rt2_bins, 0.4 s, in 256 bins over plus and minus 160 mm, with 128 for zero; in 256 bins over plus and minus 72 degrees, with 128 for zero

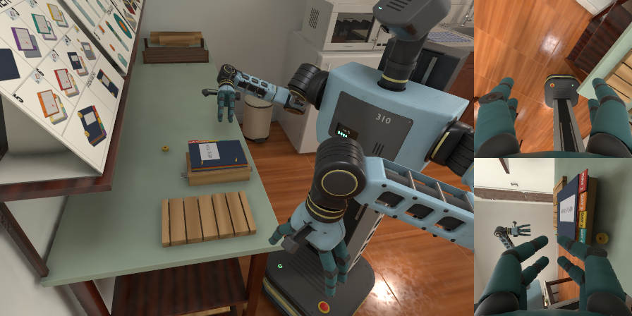R 238 -427 939, 63 73 -27, -13 -24 -96, 13, tips 19 -14 131, 19 15 131, -19 15 131, -19 -14 131. L 500 114 982, 0 0 -100, 0 -100 0, 112, tips 19 66 131, 19 -66 131, -19 -66 131, -19 66 131. Base. Camera 816 231 1449, -55 -56 -62, -74 67 6

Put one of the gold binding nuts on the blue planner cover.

0 166 83 124 96 99 115 164 128 117 128 128 138 128 128 138 128 128 117 128 128 128 128 128 128 128 0 128 128 128 128 128 128 128 128 128 128 128 128 128 128 128
